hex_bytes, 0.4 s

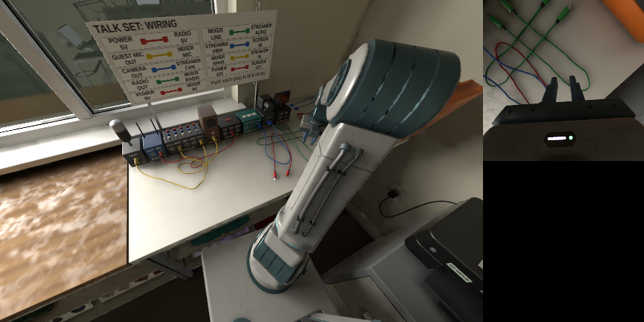R 292 472 526, 6 98 18, 93 1 -36, 24. Base. Camera 548, 0 75 66, 100 0 0

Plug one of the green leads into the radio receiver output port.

6A1A9F7D87A96E0AD9C8C800800800
